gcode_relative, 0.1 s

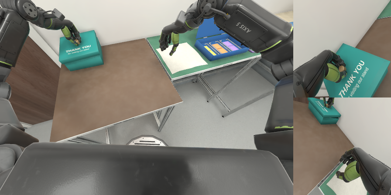R 524 -81 133, 0 1 -100, 74 68 1, 34, tips 15 22 124, 21 71 126, 4 72 125, -12 72 122, -28 74 109. L 620 406 110, 11 -2 -99, -99 7 -11, 14, tips 15 -33 124, 22 -60 125, 3 -63 125, -12 -56 122, -28 -58 109. Base. Camera 90 3 418, 51 2 -86, 3 -100 0

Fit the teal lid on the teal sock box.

T1 G91 G1 X0.0 Y0.0 Z0.0 A0.0 B0.0 C0.0 S34.1
T2 G91 G1 X0.7 Y0.1 Z-2.9 A0.6 B1.0 C0.0 S0.0
